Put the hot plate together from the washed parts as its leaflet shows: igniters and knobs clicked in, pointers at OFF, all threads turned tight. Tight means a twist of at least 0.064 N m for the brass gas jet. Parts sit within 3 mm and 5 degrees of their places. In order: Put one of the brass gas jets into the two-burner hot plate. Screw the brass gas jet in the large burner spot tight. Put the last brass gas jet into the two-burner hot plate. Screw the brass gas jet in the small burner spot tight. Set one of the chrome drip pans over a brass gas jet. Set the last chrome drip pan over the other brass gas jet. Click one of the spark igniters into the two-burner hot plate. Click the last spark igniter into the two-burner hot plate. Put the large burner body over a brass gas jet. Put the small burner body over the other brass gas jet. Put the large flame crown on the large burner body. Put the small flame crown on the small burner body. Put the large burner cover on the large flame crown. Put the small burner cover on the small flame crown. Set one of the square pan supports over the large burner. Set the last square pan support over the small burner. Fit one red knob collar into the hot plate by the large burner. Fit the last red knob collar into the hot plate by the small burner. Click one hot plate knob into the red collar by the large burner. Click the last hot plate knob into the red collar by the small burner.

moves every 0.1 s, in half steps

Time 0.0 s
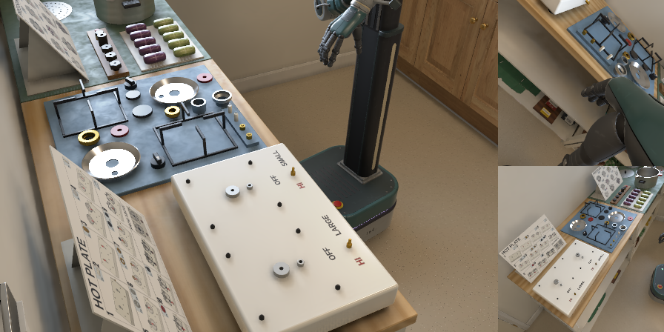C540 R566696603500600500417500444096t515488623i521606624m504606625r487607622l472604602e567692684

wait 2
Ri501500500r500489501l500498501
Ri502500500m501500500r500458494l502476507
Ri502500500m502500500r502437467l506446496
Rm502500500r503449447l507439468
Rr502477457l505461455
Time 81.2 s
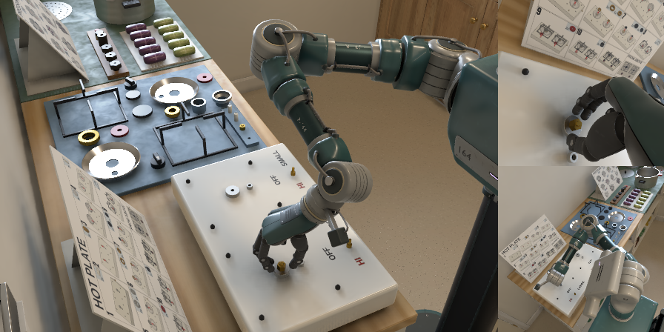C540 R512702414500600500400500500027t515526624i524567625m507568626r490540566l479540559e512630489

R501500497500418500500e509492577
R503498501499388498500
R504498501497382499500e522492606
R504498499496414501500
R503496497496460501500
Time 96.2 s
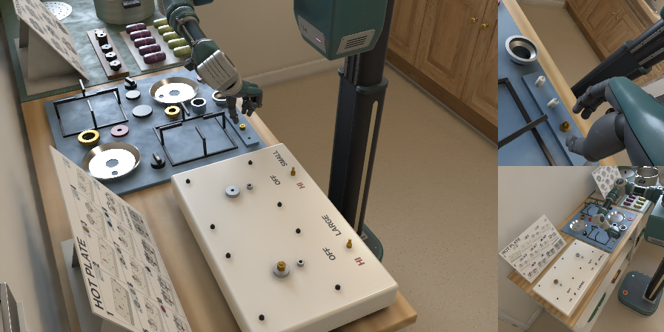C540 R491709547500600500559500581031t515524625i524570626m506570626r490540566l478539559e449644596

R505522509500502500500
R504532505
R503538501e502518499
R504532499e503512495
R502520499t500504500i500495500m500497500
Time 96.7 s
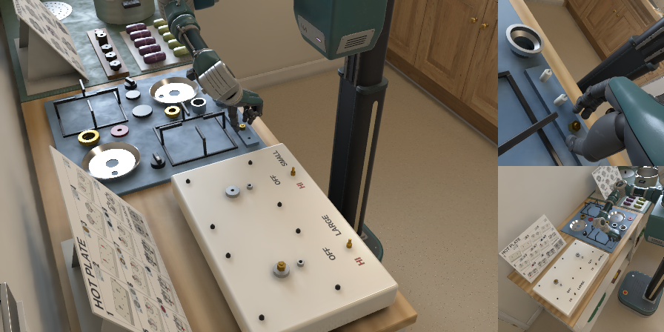C540 R492716548500600500559500580031t515524625i524570626m506570626r490540566l478539559e449648597

R504510499t500510500i500490500m500491500
Rt500512500i500488500m500487500
Rt500505499i499496499m500497499
R502502499t501511497i499494498m500495498r500501498l501500498
Rt501514495i498493497m500494497r500500497
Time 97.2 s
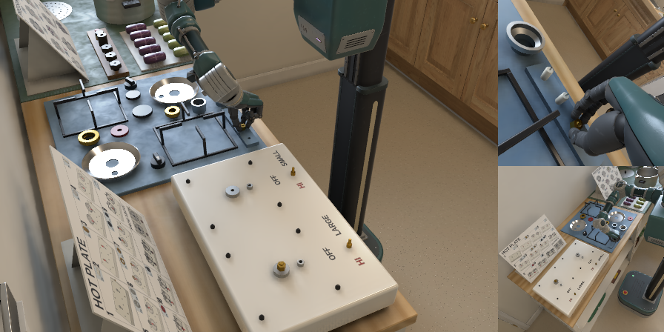C540 R492717548500600500559500580009t515535624i524559625m506560625r490541565l479539558e449649596

Ri499492498l501500497
Rr500500497
Rr500500497l501500498
Rr500500497l500500498
Rr500500497l500500498
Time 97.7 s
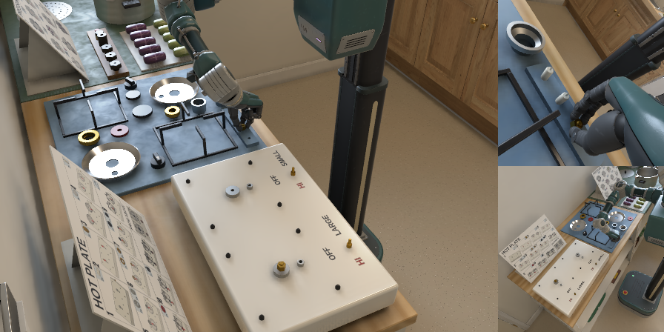C540 R492718548500600500559500580008t516536624i524558625m507559625r490540561l479539555e449649596

R502498499
R502490499r500501497l500501498
R502478499
R501458497500502500500
R495442491501506502500r499501499l500501498
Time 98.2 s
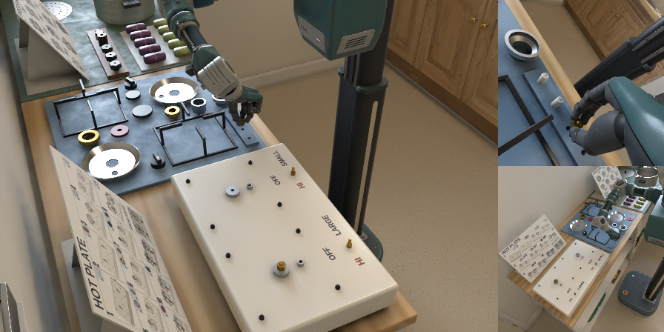C540 R491711548500600500560500580008t516536624i524558625m507559625r490541557l479540552e449646597

R479432482501514502500e497460503
R463432470500522500500e496460508
R446438459500530500500t501511497r500501499
R441450454500534500500
R452468463500528500500
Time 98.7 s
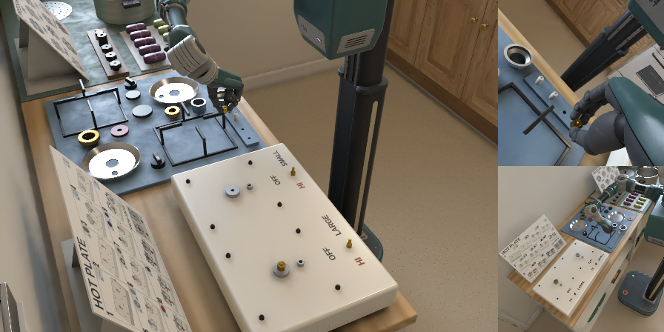C540 R479696539500600500577500563008t515536624i524558625m507559625r490542556l478541551e448638598

R468478475500518500500
R487490487501508502500
hold
hold
hold
hold
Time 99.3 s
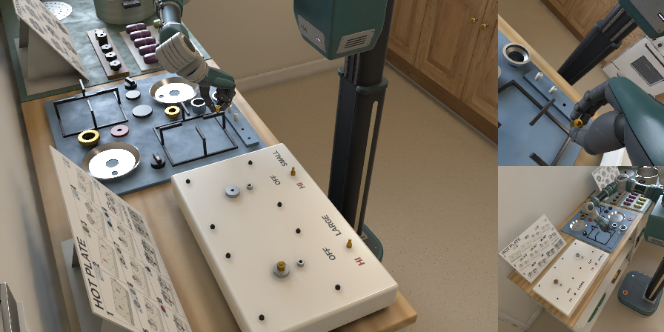C540 R476694537500600500581500559008t515536624i524558625m507559625r490542556l478541551e448637598

B500506500
B500517500
B500530500
B500541500
B501551501
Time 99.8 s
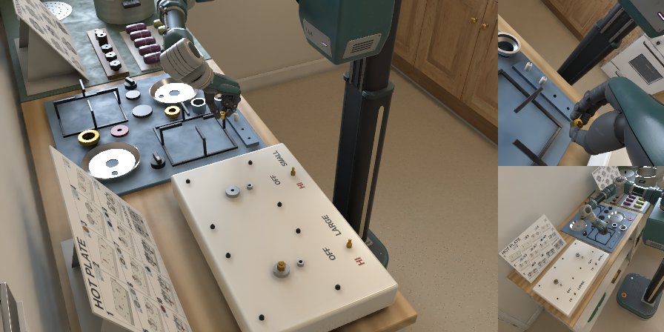C540 R481694527500600500581500559008t515536624i524558625m507559625r490542556l478541551e453637587

B501558501
B501562500
B500562500
B500561500
B500557500
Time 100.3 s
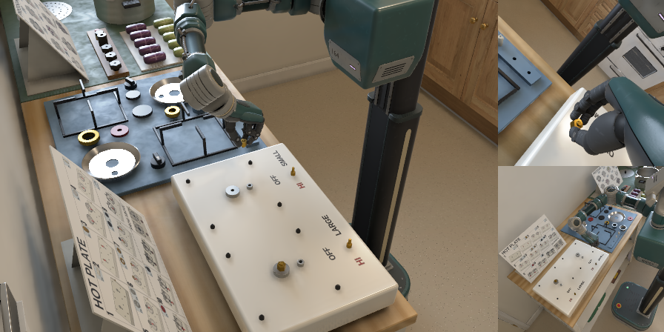C540 R495694498500600500580500559008t515536624i524558625m507559625r490542556l478541551e466637559

B501551500
B501543500
B500533501
B500521500
Rm499493497r500501500l500501500
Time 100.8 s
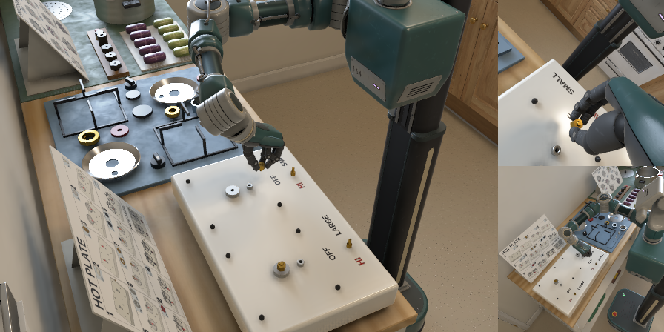C540 R504694478500600501580500559008t515536624i524558625m507559625r490542556l478541551e475637540

hold
hold
hold
hold
hold
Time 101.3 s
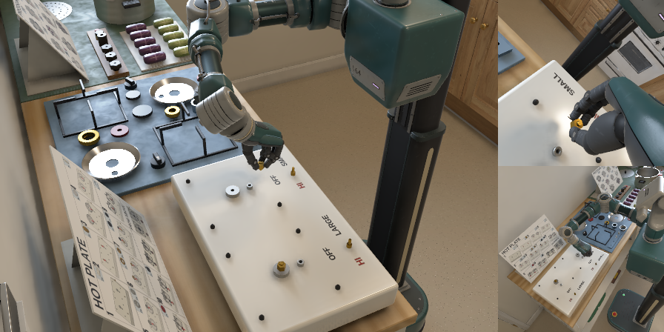C540 R503694480500600500581500559007t515536624i524558625m506559625r490543556l478542551e475637540

R488500489500508500500 B500500500
R470502480500518500500
R448506464500530500500
R436506454500538500500e506508481
R441506456501534502500e508504479
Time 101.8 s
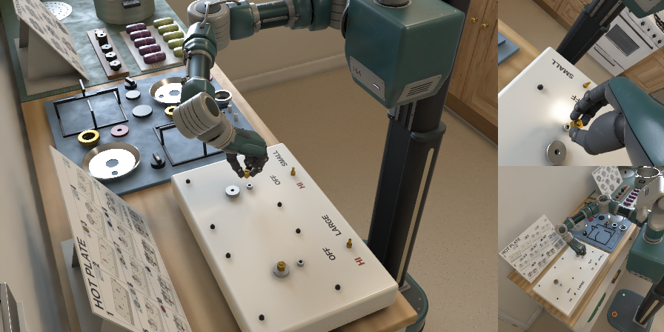C540 R495695474501600500589499546007t515536624i524558625m506558625r490543556l478542551e476639538

R460504469499524503500e505504484
R482502485499512503500e503504491
Re501500496
hold
hold
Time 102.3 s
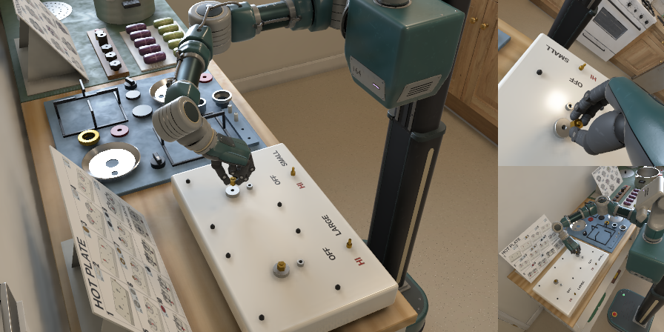C540 R488696469500600500595500532007t515536624i524558625m506558625r490543556l478542551e476639536

R503502501
R504506501
R507512502
R507516502
R505518503
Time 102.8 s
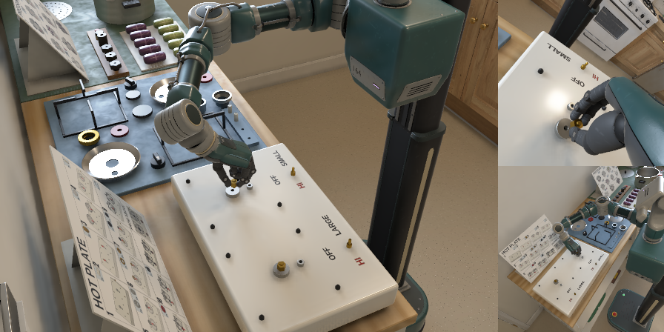C540 R488698469500600500595500532007t515536624i524558625m506558625r490543556l478542551e476641537

R504518501
R504514499
R502508499
R502506499
Rt500510497m500495498
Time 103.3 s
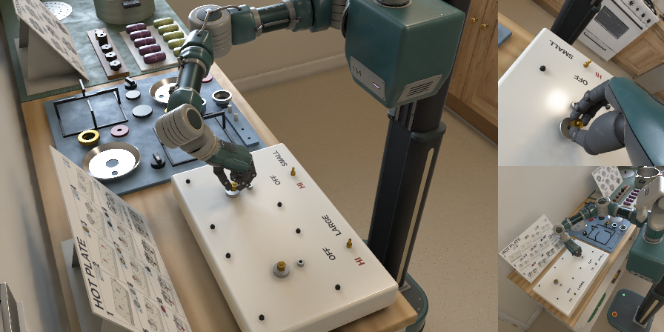C540 R488700469500600500595500532007t516536624i524558625m506558624r490543556l478542551e476642537

hold
hold
R502500499
R502496499
R498496501
R494496502
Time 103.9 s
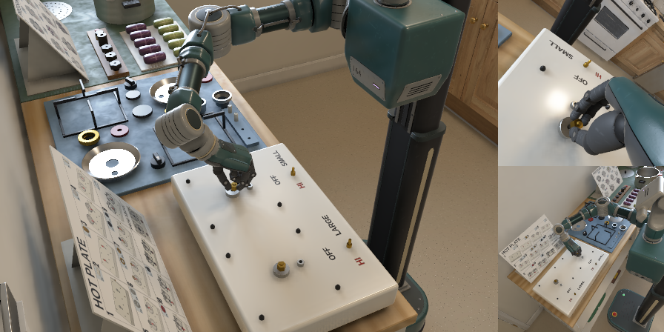C540 R488700469500600500595500532007t515536624i524558625m506558624r490543556l478542551e476642537

R497498503
R501502502
R502506499
R502506499
R504504499
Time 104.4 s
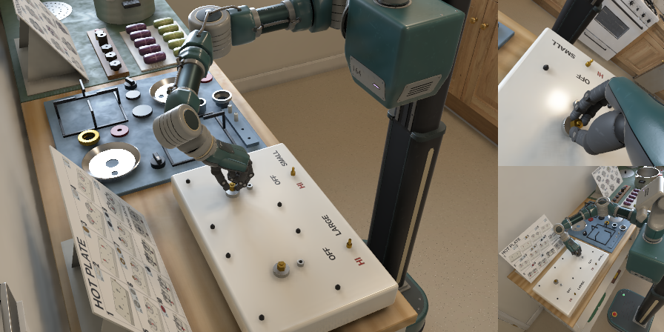C540 R487701470500600500595500532007t515536624i524558625m506558625r490543556l478542551e476643537

Rt500511497i498493498
hold
hold
R502502499500546500500e488496535
R502504499500594500500
R502504499500616500500
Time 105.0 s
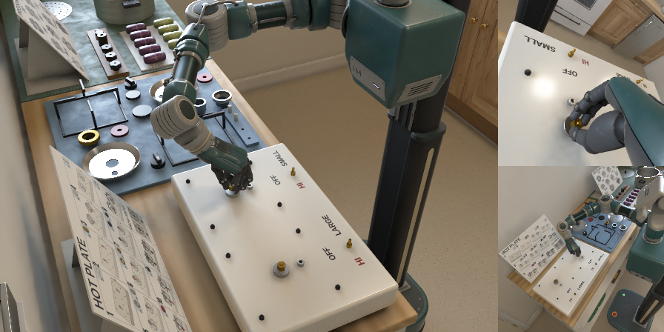C540 R487701470500600500600500490007t515537624i524558626m506558624r490543556l478542551e474642545

R502506499500618500500
R502506499501618502500t500509497e489476602
R502504499500616500500i499494498
R501504497500598500500e502448563
R501504497498578501500i499494498e506436536
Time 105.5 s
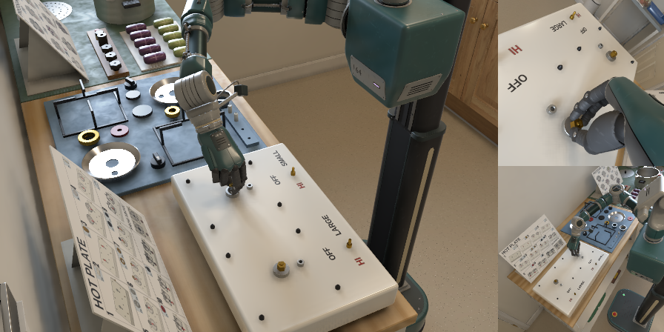C540 R487701470500600501549501413007t515536624i524557625m506558624r490543556l478542551e472635568

R501504497498568501500t501511496i498493497
R500504500500564500500e513422500
R500504500500560500500t501513496i498494498e512436492
R502504499501556502500t501513496e504478501
R502504499500554500500i498493498e496522512
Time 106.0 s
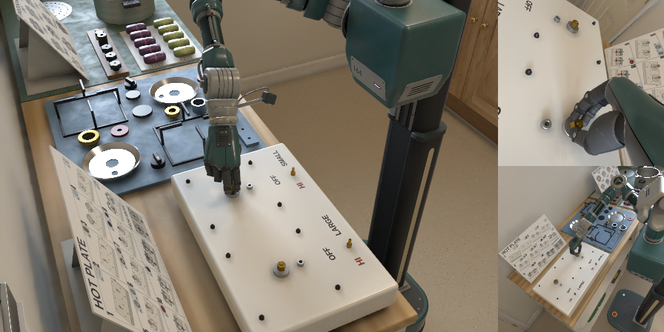C540 R487701470500600500502500400006t515536624i524557625m506557624r490543556l478542551e474620569

R502506499500556500500e490558509
R502506499503574501500e487586500
R502506499503596501500
R502506499501610502500
R502506499501616502500
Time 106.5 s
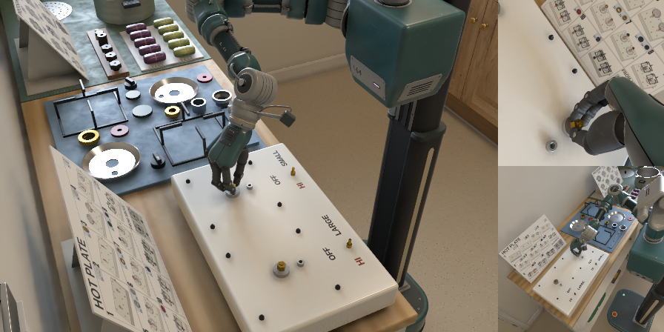C540 R488701470501600500428500431006t515536624i524557625m506558624r490543556l478542551e472634564

R499506498503618501500e509518392
R499506498503618501500e517506385
R500504500503618503500
R502504499503618503500
R500504500503618501500
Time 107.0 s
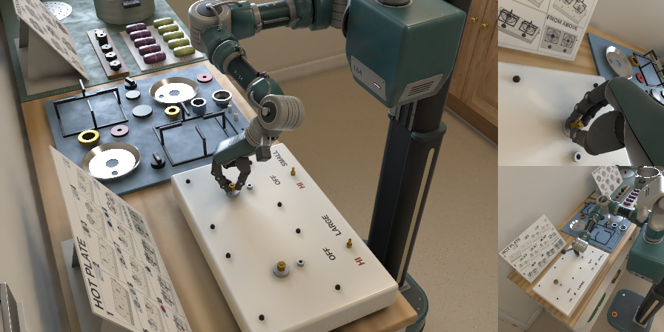C540 R487701469500600500404501529006t514535624i523556625m506558624r490543556l478542551e476640538

R500504500503616501500
R501504502503580501500
R503504501501536502500
Rt504514496
hold
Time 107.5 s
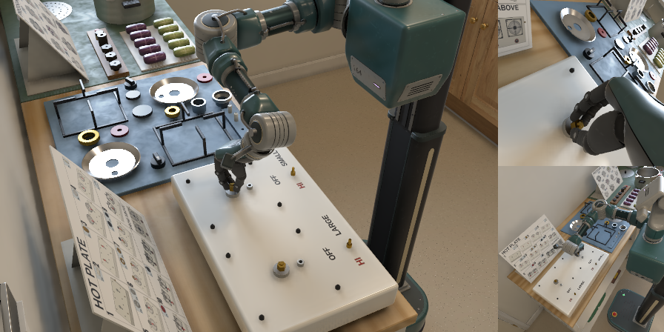C540 R487701469500600500428500569006t514536624i523556625m506558624r490543556l478542551e480642528

Rt503512496i499495498e501486496
R503500501502496499500t501505498i500498499m500498499
R502498499500492500500t499500500i500501500m500501500e501478497
R503496501500492500500t499499500m500501500
R503496501501492502500t500498500i499502500m500502500
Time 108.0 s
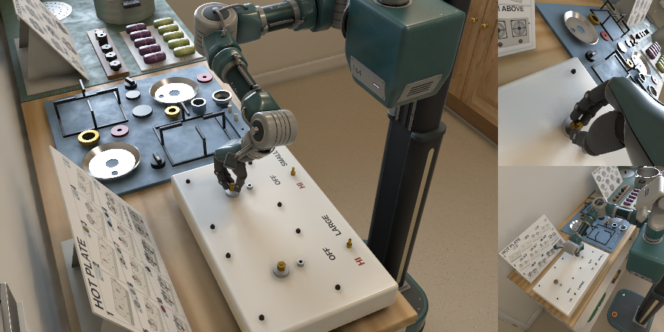C540 R487701469500600500424500565010t513534624i524558625m505559624r490543556l478542551e480637528

R503498501500490500500t500498500i500502500m500502500
R503500501500490500500t500496500i500505500m500505500
R503500501500488500500t501493500i500510500m500509501r500500503l500499501
R504500499500486500500i500508500m501507501r500500504l500498503
R504498499500472500500m501503501r500499504l501498506
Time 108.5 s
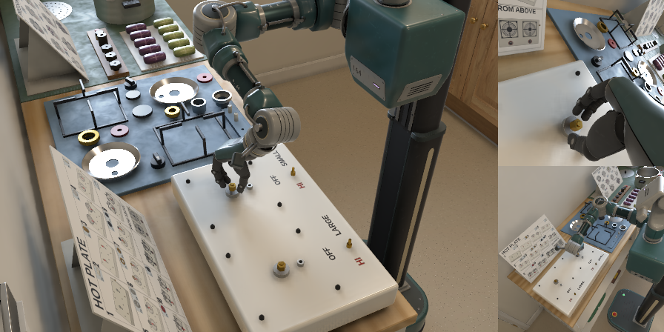C540 R488701469500600500417500556026t514527624i524568625m506568625r490543559l478541553e479637530

R502498499500454500500i500501500r500497506l501499503
R501500502500428500500l501498503e485472543
R503500503500406500500t501500500l501499503
R503500503499392498500r500500502e478468581
R503500503499388498500l500500502
